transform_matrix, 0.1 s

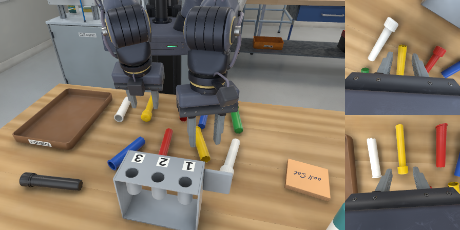R 560 17 57, -30 1 -95, 3 100 0, 46. L 692 169 55, 6 2 -100, 21 -98 0, 42. Camera 1077 134 389, -81 -7 -58, -7 100 -2
right matrix: -0.954 0.030 -0.300 0.560 0.029 1.000 0.007 0.017 0.300 -0.002 -0.954 0.057; gripper: 0.046
left matrix: 0.976 0.208 0.065 0.692 0.207 -0.978 0.017 0.169 0.067 -0.004 -0.998 0.055; gripper: 0.042

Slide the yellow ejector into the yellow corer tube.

right matrix: -0.953 0.030 -0.300 0.560 0.029 1.000 0.006 0.017 0.300 -0.003 -0.954 0.049
left matrix: 0.976 0.208 0.065 0.692 0.207 -0.978 0.017 0.168 0.067 -0.004 -0.998 0.047
